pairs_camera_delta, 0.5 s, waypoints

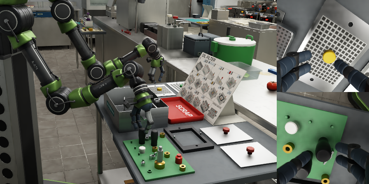R 15 146 1292, -3 94 33, -58 -28 76, 40, tips 0 -29 145, 12 28 147, -12 28 147. L 113 -75 1955, -2 94 33, 74 -21 64, 36, tips 0 27 145, 12 -26 147, -12 -26 147. Base. Camera 650, 2 -94 -33

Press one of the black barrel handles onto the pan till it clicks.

R: position x=-1 y=+28 z=+10 rotation rx=-0.2 ry=+1.1 rz=+0.3 grip=-16 thumb thumb_x=+0 thumb_y=+9 thumb_z=+0 index index_x=+0 index_y=-9 index_z=+0 middle middle_x=+0 middle_y=-9 middle_z=+0 | L: position x=+0 y=+0 z=-1 rotation rx=+0.0 ry=+0.0 rz=-0.1 grip=+1 thumb thumb_x=+0 thumb_y=+0 thumb_z=+0 index index_x=+0 index_y=+0 index_z=+0 middle middle_x=+0 middle_y=+0 middle_z=+0 | base forward=+0 left=+1 turn_left=+0.0
